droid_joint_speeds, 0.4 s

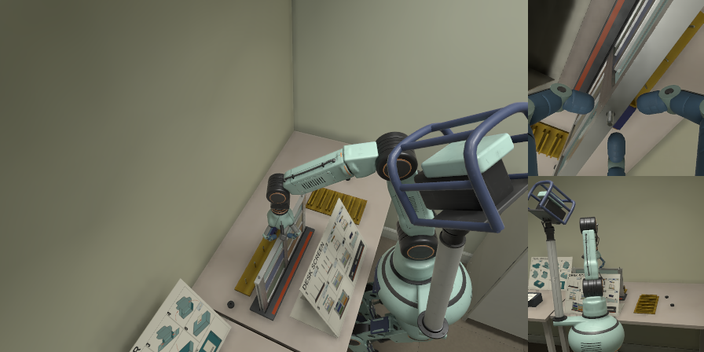R joints -8 6 106 -3 58 20, 416 55 239, 1 -2 -100, 98 -18 1, 44, tips 0 -30 132, 26 15 132, -25 15 132. Torso joints 224. Base. Camera 213 721 1266, 24 -65 -72, -96 -27 -8

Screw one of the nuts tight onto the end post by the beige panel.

[0.27, -0.12, -0.14, 0.07, 0.25, -0.65, 0.69, 0.000, 0.000, 0.000, 0.000, 0.000, 0.000, 0.000, 0.000, 0.000, 0.000, 0.000, 0.000, 0.000]
